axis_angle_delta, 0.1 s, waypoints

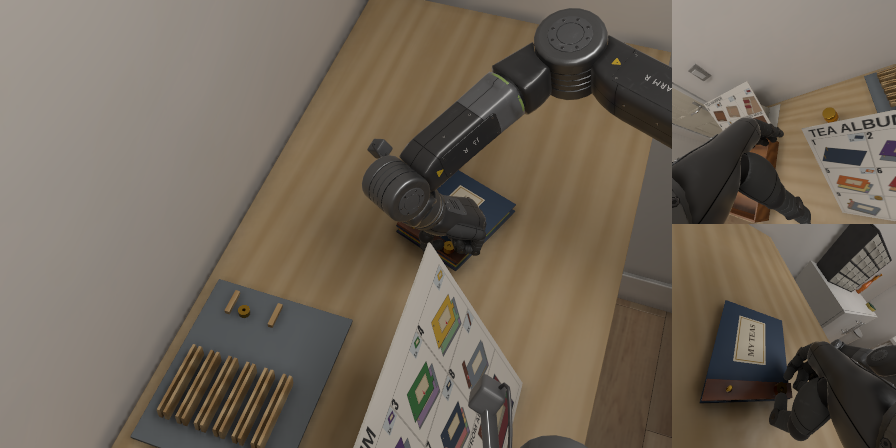R 393 -402 30, 1 1 -100, -97 -23 -1, 10, tips 18 29 106, 18 65 108, 7 43 74, -10 40 65, -21 39 59. L 588 171 318, 0 0 -100, -100 0 0, 96, tips 15 12 123, 21 -106 124, 4 -106 125, -13 -107 122, -28 -104 102. Base. Camera 649 405 1116, -6 -63 -78, -99 13 -2

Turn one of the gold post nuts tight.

right position: 0.1 0.1 0.0; rotation: -0.04 0.01 1.00 16.1; gripper: 1.1; thumb: 0.0 0.0 0.0; index: 0.0 0.0 0.0; middle: 0.0 0.0 0.0; ring: 0.0 0.0 0.0; little: 0.0 0.0 0.1
left position: 0.0 0.0 0.0; rotation: 0.12 -0.99 0.04 0.2
base: 0.0 0.0 0.0
